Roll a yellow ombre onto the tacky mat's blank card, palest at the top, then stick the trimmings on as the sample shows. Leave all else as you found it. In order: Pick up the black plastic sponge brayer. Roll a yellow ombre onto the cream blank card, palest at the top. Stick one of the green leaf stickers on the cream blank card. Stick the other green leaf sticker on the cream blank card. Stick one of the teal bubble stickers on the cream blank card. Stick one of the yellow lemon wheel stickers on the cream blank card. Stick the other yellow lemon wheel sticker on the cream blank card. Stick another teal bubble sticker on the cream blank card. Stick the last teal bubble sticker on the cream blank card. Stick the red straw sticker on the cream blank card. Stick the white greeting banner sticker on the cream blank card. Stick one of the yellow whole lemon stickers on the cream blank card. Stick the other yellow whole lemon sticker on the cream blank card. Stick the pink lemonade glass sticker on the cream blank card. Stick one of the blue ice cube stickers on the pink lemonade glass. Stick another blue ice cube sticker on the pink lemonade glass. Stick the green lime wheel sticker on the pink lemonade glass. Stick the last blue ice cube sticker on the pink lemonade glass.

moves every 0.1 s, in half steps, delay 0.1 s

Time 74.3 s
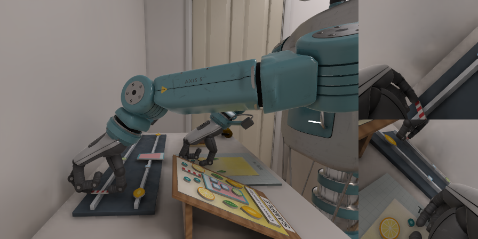C509 R509552379498600500400498497004t518533606i518561608m506543573e551512451 L457550340500600499600500503019t517477607i517431608m506457571e548491313

R481466526t500495500 L521480516m500500497e507490478
R463468550 L537478530m500500497
R448476569 L550480540
R440488580e485482566 L557488548m500500497
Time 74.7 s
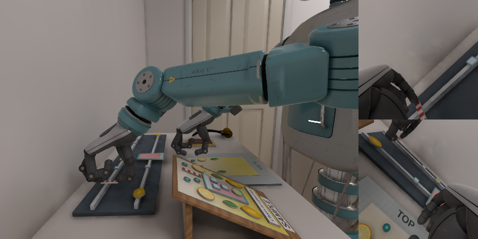C509 R502546388500600500400500497011t518528607i517566608m506543574e548509459 L464546346500600499600500503018t517477607i517431608m506456567e551490308

R437496583 L558496549
R436500585 L560500550m500500497
R436498585 L561500549
R437500583 L561502549
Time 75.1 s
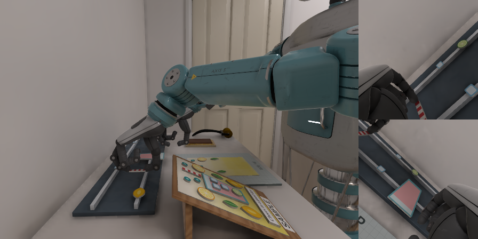C509 R489545406500600500400500497011t518528606i517566608m506543574e547506472 L477545356500600499600500503018t517477607i517431608m507456564e553493305

R437500583 L558500549m500499499e506506499
R437500583 L558500549501500498500e502506504
R439500584500500500500 L560500550e501510506
R437502583 L560502550e500514510
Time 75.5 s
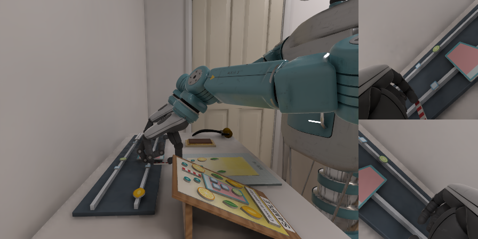C509 R476546423500600500400500497011t518528606i517566608m506543574e547502481 L489545366500600500600500503019t517477607i517431608m506455563e554495305

R437500583 L558502549
R437500583 L559502547
R439500581 L561504549
R440502580 L555512547
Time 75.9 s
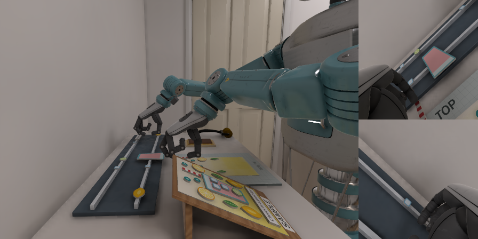C509 R463546440500600500400500497011t518528606i517566608m506543574e546498485 L502546376500600500600500503019t517477607i517431608m506455563e554499308

R445506573 L549522542
R457508557 L537522530
R471508538 L526518519
R486504519 L513512510
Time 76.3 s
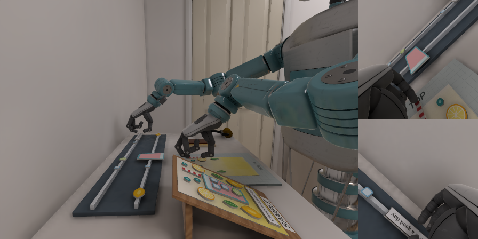C509 R454547453500600499400500497011t518528606i517566608m506543574e545496484 L510550383500600500600500503019t517477607i517431608m506455563e555503313

hold
R500500500
hold
hold
R500512493 L498510499e498498499
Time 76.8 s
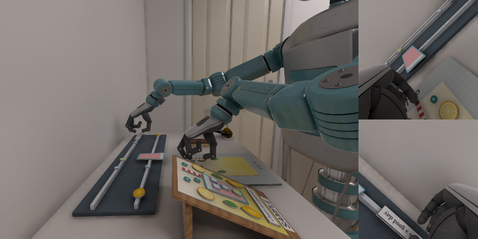C509 R453547454500600500400500497011t518528606i517566608m506543574e544495484 L510550384500600500600500503019t517477607i517431608m506455563e555503313

R501524488e497502490 L500522497e501502498
R500524490 L500522497
R498512496t500503500i500497500 L498514499t500496499i501506498
Rt500505500i501495500 Lt500498499i500502499
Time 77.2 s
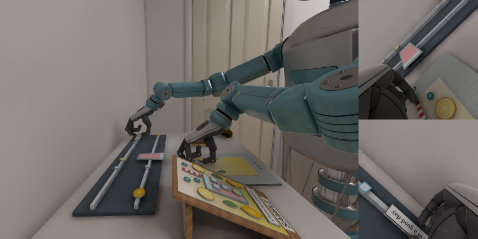C509 R453551452500600500400500497011t518529606i517565608m506543574e544496482 L510554383500600500600500503019t517477607i517431608m506455563e555504313

Ri501495500 Lt500501500i500499500
Rt500502500i501494500 L500498500i500498500
Rt500499499i500499499 L497492500499500502500t500503500i500497500
Rt500501498i500497498m500500499 L479490502500500507500t500501500i500497500m500500501
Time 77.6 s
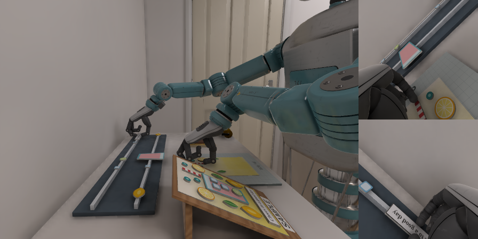C509 R453551452500600500400500497007t518530607i518561609m506543574e544496482 L510553383500600500600500503021t516478607i517429608m506455563e555504313

Rt500504497i500496497m500500497 L462494501500500513500m500501505
R502498501t501505498i501495498 L470504500m500502507
R503492500500498500500t500506498i501494497m500500497 L487510500m500501507
R506486495500486500500i501493497m500500497 Lm500500506
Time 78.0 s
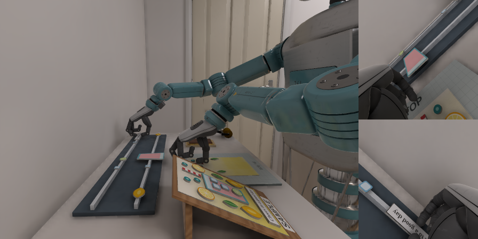C509 R453551452500600500400500497007t518531607i518561608m506543571e544496483 L504553383494600500600506503022t516479606i517427608m506457570e555504314

R513484490500472500500m500500497 Li500501500
R523482480500462500500m500500497 L500496500499500494500
R532480474500460500500 L498486499500500487500t501497500i500503500m500499501
R538484469500460500500m500500497 L493476492t500499499i500502499
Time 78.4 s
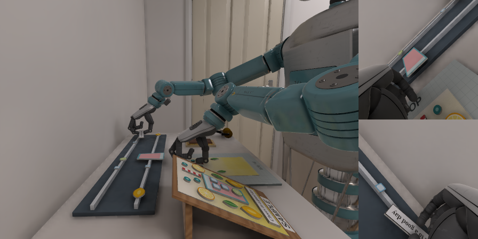C509 R458547448500600500404500473007t518531607i518561608m506544567e546496488 L504552383498600500600502503021t516478607i517429608m506457573e554503314

R543490470500460500500 L489472482t500497499i500503499m500500499
R542498467500460497500m500500497 L477472470t500497500m500500501
R542500467500460497500 L465472464t500499500i500502500m499500500e496472475
R542500467500460500500 L453482462m500500501
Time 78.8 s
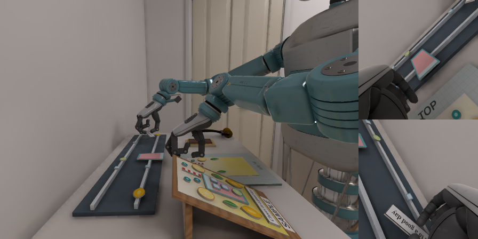C509 R467546442500600500416500447007t518531607i518561608m506544564e548496492 L500546378500600500600500503016t517475606i517432607m506456574e553499311

R542500467500460500500m500501499 L445492466
R542500467498460499500 L439498474t500497499i500503499m500500499
R542500467498460499500 L436500479t500500501i500501500m499500500
R542500467500460500500 L437500477t500498500i500502500m500500499
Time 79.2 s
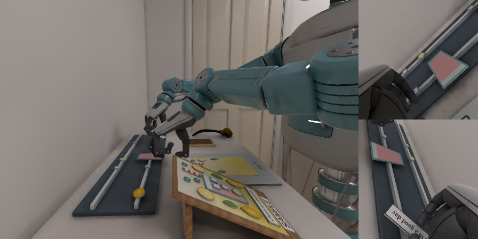C509 R476546435500600500434500424007t518531607i518561608m506544563e550497493 L488546372500600500600500503014t517474606i517433607m506456573e552496311

R542500467500460500500 L442498471t501500501i500499501m500500501
R542500467498460499500 L450500460
R542500467500460497500 L461500448e500486483
R541500466500460500500 L476500439e507486470
